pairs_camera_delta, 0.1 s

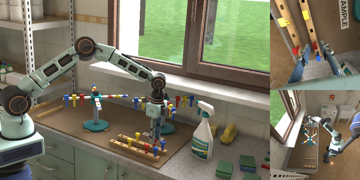R 94 225 1520, -4 94 34, 54 -27 80, 36. Base. Camera 1695, 4 -94 -33

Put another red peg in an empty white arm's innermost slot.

position x=+0 y=-1 z=+0 rotation rx=+0.0 ry=+0.0 rz=-0.1 grip=-36
